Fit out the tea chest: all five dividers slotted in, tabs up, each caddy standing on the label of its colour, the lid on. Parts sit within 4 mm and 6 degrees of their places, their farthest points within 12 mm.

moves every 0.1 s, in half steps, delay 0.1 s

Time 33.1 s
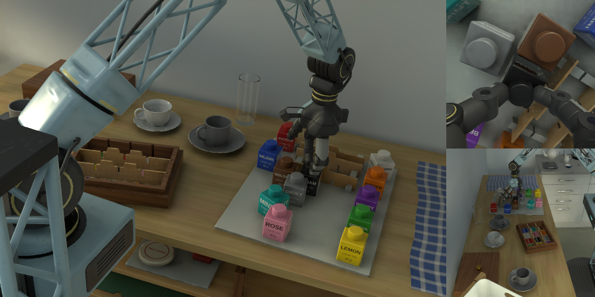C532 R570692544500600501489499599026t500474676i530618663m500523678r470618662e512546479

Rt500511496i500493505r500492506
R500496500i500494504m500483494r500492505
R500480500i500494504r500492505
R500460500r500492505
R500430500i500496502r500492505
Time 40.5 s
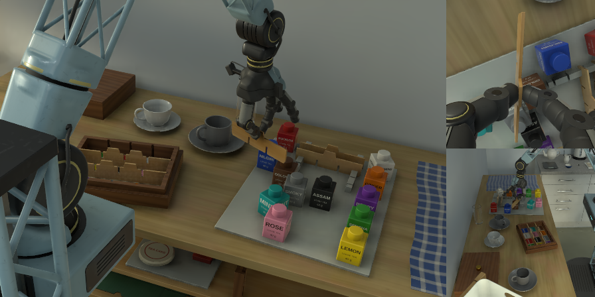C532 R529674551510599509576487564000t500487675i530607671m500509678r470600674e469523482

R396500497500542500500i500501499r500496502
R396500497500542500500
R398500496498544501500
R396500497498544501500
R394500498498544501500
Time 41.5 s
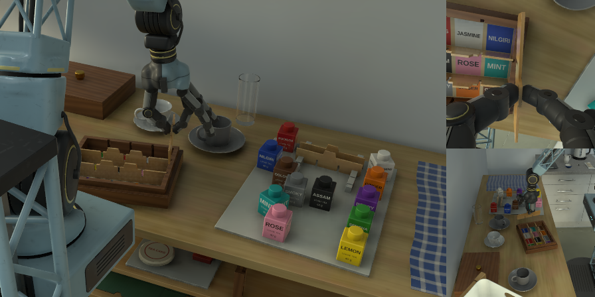C532 R475675549512599500599488495000t500487675i530603673m500509678r470595676e433517482

R380512495
R398520496
R430528497
R461528498
R487516499
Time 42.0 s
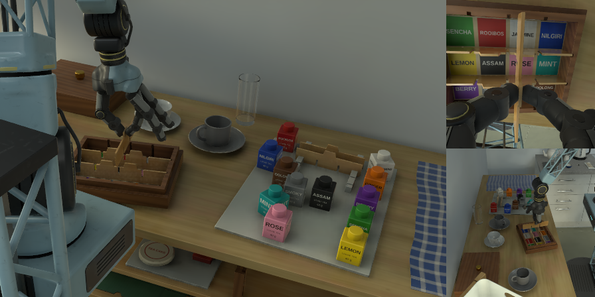C532 R450679548513599499599487490000t500487675i530603673m500509678r470595676e423518483

hold
R500498500
hold
hold
R501506502501502502500
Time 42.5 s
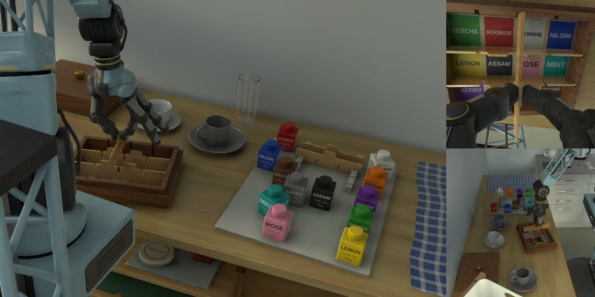C532 R449681548512599499599488490000t500487675i530603673m500509678r470595676e423518483

R503516503
R503524503501500502500
R501528502
R500526500501500502500
R500524500
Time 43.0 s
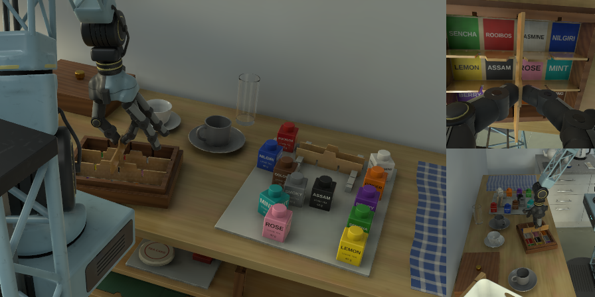C532 R449686549511599499599489489000t500487675i530603673m500509678r470595676e424521488

R500524500
R499528498
R500530500
R501530497
R501522497
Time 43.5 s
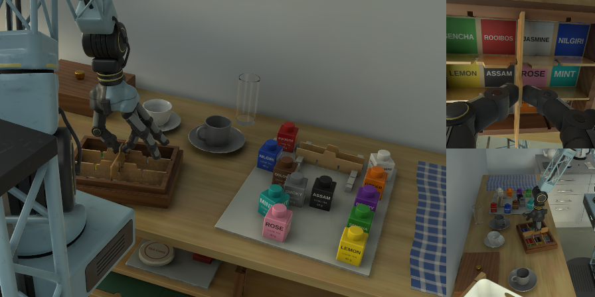C532 R450692549510599499599490489000t500487675i530603673m500509678r470595676e424524494

hold
hold
hold
R499488498
R499470498
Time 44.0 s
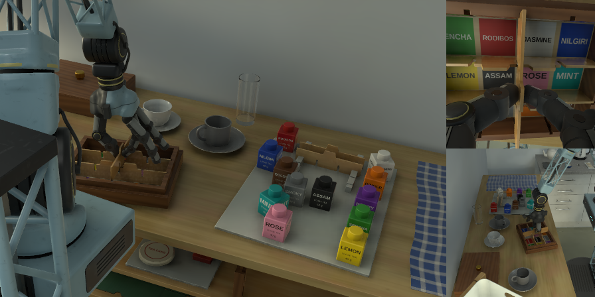C532 R450694549510599499599490489000t500487675i530603673m500509678r470595676e424524494

R502450499
R502440499
R500442500
R500454500
R500476500
